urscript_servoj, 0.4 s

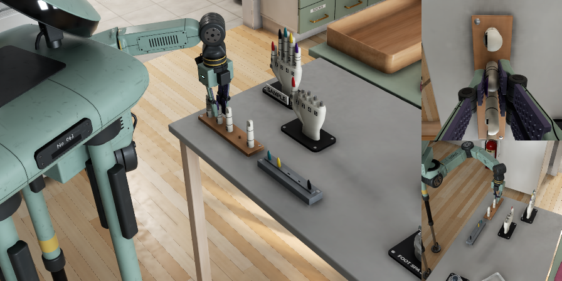R joints -60 99 81 113 78 95 -124, 672 22 63, 0 0 -100, 94 -33 0, 15. Torso joints 591. Base. Camera -509 -884 1034, 63 51 -59, 58 -81 -7
servoj([-1.0521, 1.7311, 1.4121, 1.9683, 1.3636, 1.6523, -2.1701])
rq_move(223)
set_torso([0.591])
set_base([0.000, 0.000, 0.0000])

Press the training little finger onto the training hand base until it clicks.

servoj([-1.0027, 1.8317, 1.3007, 1.8793, 1.2394, 1.7379, -2.1727])
rq_move(238)
set_base([0.000, 0.000, 0.0002])
